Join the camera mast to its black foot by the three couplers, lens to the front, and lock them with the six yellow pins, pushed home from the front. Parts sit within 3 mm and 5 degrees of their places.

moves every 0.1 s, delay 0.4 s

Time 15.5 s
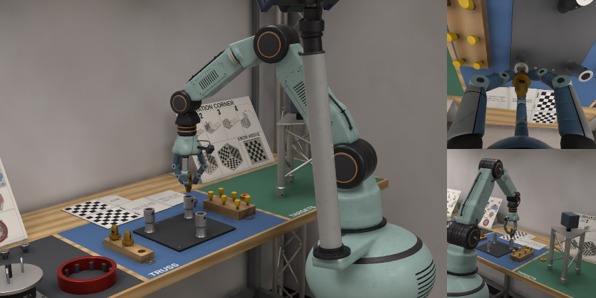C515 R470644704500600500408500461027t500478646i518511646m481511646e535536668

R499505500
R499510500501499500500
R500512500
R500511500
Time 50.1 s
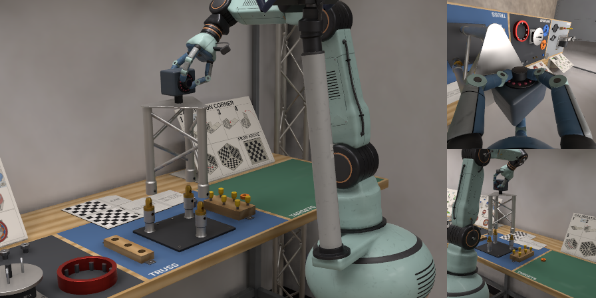C515 R470561679452574453420441488052t500476645i517507646m448527647e566520652

R498500498
R498500498
R498500499501501501500
hold
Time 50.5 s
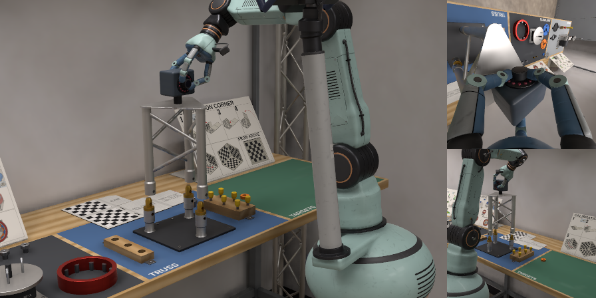C515 R469562679452574454420441489052t500476645i517507646m448527647e566520651

R501497500
hold
hold
hold
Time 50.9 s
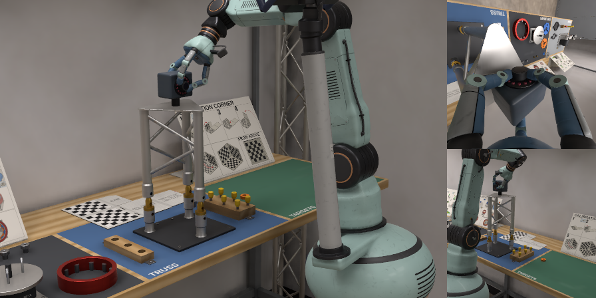C515 R468563678452574454420441489052t500476645i517507646m448527647e566520651

hold
hold
R502497500
hold
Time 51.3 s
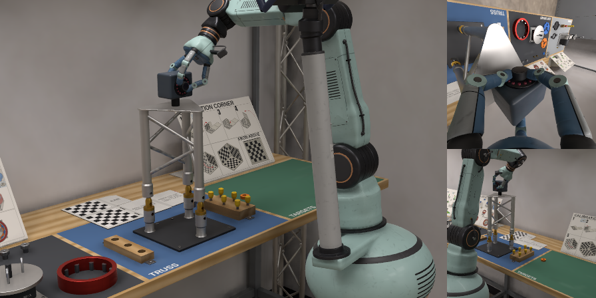C515 R468563678451574454420441489052t500476646i517507646m448527647e566520651

R502497500
R502497500
hold
R502497500500499501500
hold
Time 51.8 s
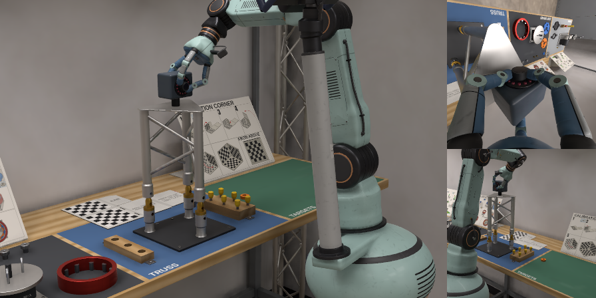C515 R468564678451574454420441489052t500476646i517507646m448527647e566520651

R501497500501500501500
Rt501521490m534487494
hold
hold
hold
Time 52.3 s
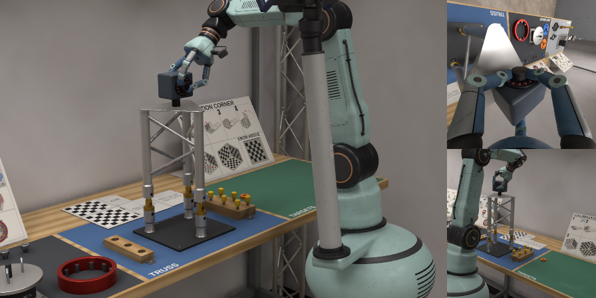C515 R468564678452574453420441489052t500476646i517507646m448527647e566520651

R502497501
R502498501
R502499501
R502500501
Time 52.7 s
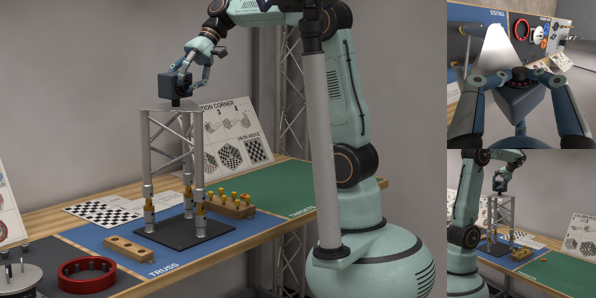C515 R468564678451574454420441489052t500476646i517507646m448527647e566520651

R502502501
R502503501
R502503502500500501500
R502503502
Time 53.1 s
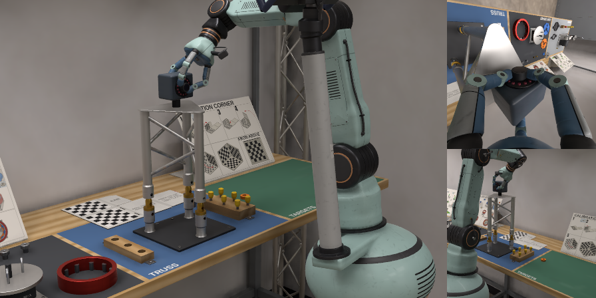C515 R468564678451574454420441489052t500476646i517507646m448527647e566520651

R502505501
R501507501
R501506500
R501505500
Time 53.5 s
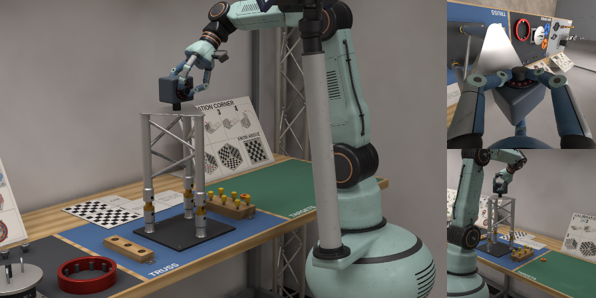C515 R469567678451574453420440489052t500476646i517507646m448527647e566520651

R502503500
R502500501
R501499501
hold
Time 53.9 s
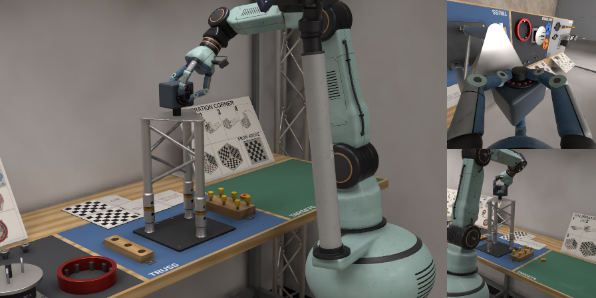C515 R469571679451574453420440489052t500476646i517507646m448527647e566520652

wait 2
R501501500500500500500t501511496i484491492m517494499
R501500500t500499500i499500500m500499500
R503495503t500498500i502501500m498501500
R507489506t500496500i503501500m497501500
R513480512t500484500i513509499m492506500
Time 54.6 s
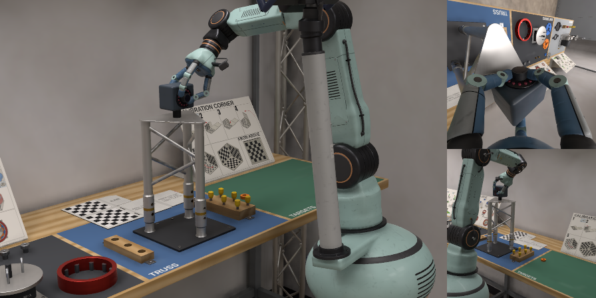C515 R469572679451574453420440489052t500476645i517507646m448527647e566520652

R518474517501500500500t500490500m499502500
R520478520504499500500t500488501i517512500m497504500
R522489522508499500500i511508500m502500500
R524504526514498500500i506505500m504499500
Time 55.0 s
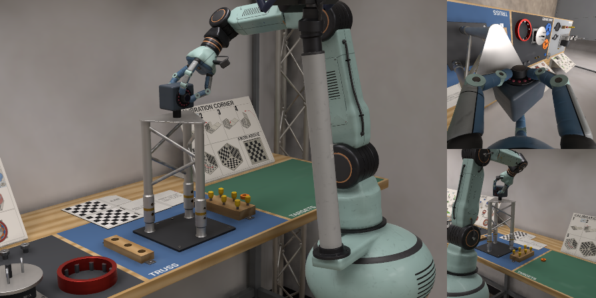C515 R470570680451574453420440489057t500473646i519508647m445529647e566520652

R526518528518496500500t500498500m507497500
R527528530522495498500m508496500
R527534531524495497500m509496500
R528536531525495496500m509495500
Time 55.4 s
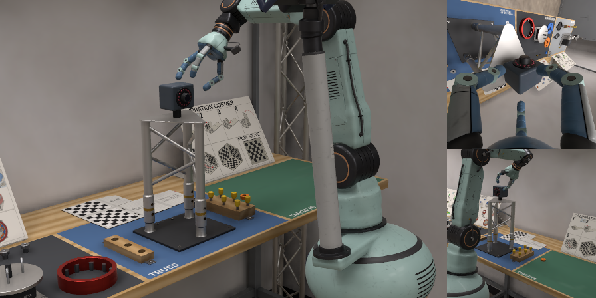C515 R479561689451576458421441485083t500459647i535519647m442533647e568519651

R528536531525494495500m509495500
R528536531525494494500m509495500
R527536531524494493500m507496500
R527536531524494491500m505497500
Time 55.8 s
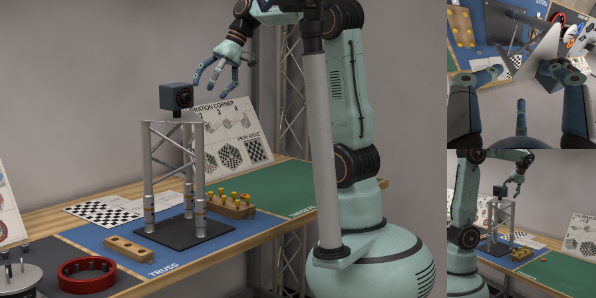C515 R491572702454587479422450463080t500457647i537521647m450529647e572518646

R528536531524495490500
R527535530523495490500
R524532527520495490500
R518525521515496492500
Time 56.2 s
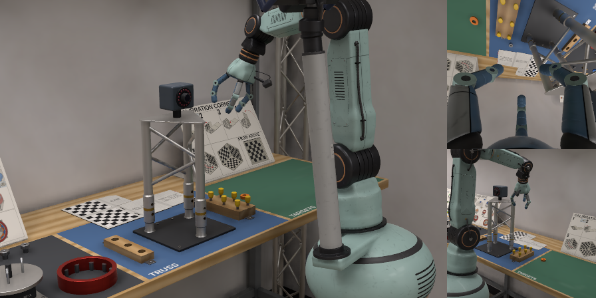C515 R503588717462592508424473441072t500457647i537521647m460523647e576518641

R511516513510497494500
R506508506
R501502502502500499500
R500500500
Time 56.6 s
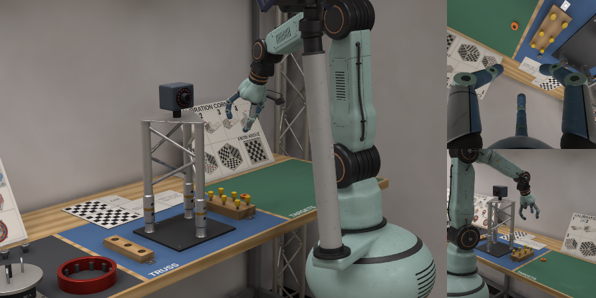C515 R515603731473590535427505431070t500457647i537521647m462522647e576518640

hold
hold
B498498506
B495495517
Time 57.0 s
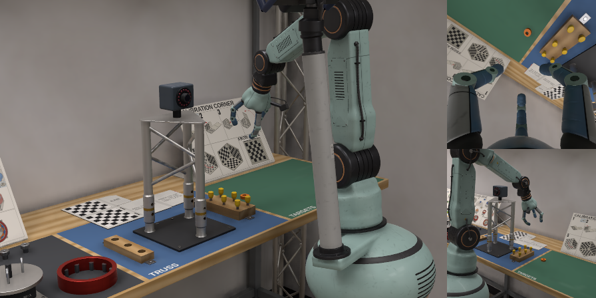C515 R518607734476588542430515430070t500457647i537521647m462522647e576518640

B492491530
B490487541
B487484552
B485481560
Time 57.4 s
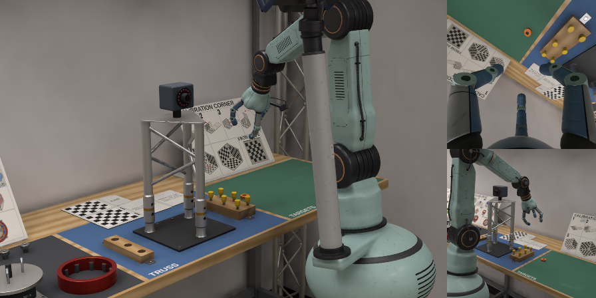C515 R518607734476588542430515430070t500457647i537521647m462522647e576518640

B483479568
B483477573
B482477575
B482476576
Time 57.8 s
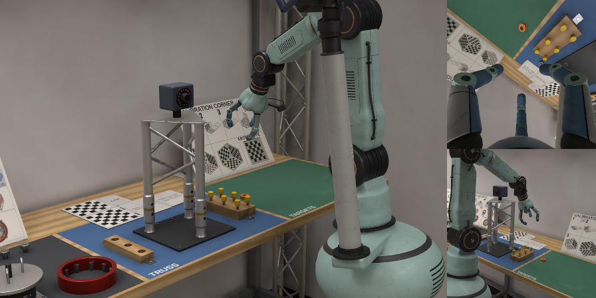C515 R514607728472588539439515422070t500457647i537521647m462522647e583518642

B482476575
B483477572
B483479567
B485481562
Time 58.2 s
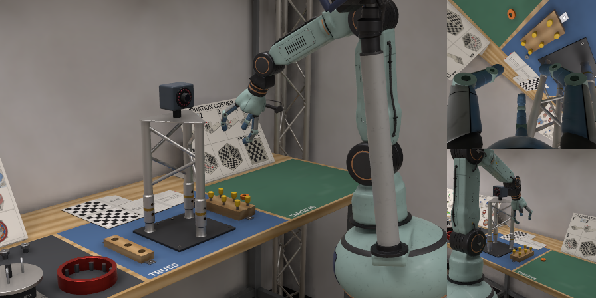C515 R509607715464588532457515411070t500457647i537521647m462522647e595518646

B487484552
B490487542
B492491532
B495495520
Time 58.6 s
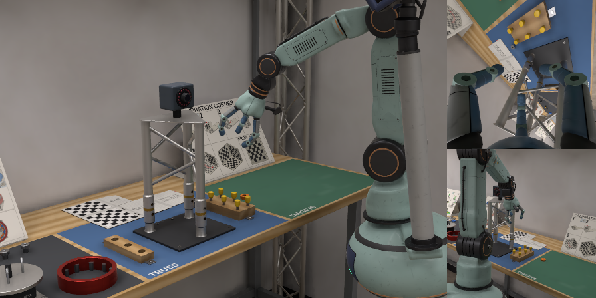C515 R507607702458588523478515404070t500457647i537521647m462522647e606518654

hold
hold
hold
R500506502499500498500t500512500i490494500m510494500 B500500501
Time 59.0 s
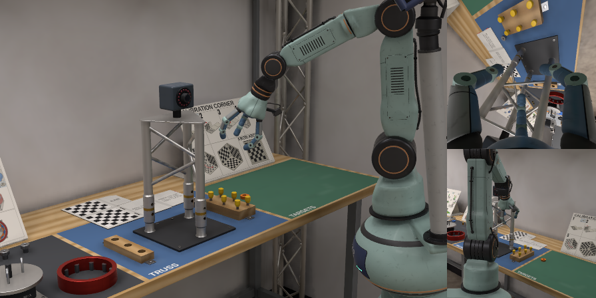C515 R507607694455587517491515402070t500457647i537521647m463522647e612518659

R501514505498500496500
R500526508497501492500t500512500i490494500m511494500
R500536511496501489500t500512500i489494500m511494500
R499543513495501488500t500503499i496498499m504498499
